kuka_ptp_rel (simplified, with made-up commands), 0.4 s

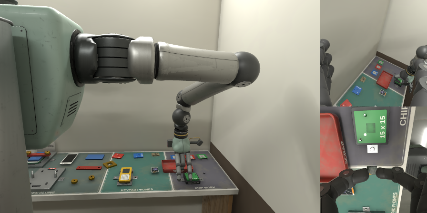R joints 86 87 -113 115 -64 -14 -67, 359 -473 70, 4 -3 -100, -100 -3 -4, 9, tips 0 -16 129, 23 88 140, 0 11 131, -23 82 143. L joints 129 35 -122 128 5 -17 -149, 502 -119 517, 41 -89 -21, -89 -44 11, 126, tips 0 76 145, 23 -74 147, 0 -74 147, -23 -74 147. Torso joints 802. Base. Camera -417 -300 500, 98 -10 -20, -10 -100 2

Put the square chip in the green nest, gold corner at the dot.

R: PTP_REL {A1 -3.92, A2 -1.94, A3 -0.93, A4 -12.47, A5 4.77, A6 6.72, A7 -7.47}
R: GRIP(0.0)
L: PTP_REL {A1 0.04, A2 0.16, A3 -0.03, A4 0.13, A5 0.03, A6 0.01, A7 -0.07}
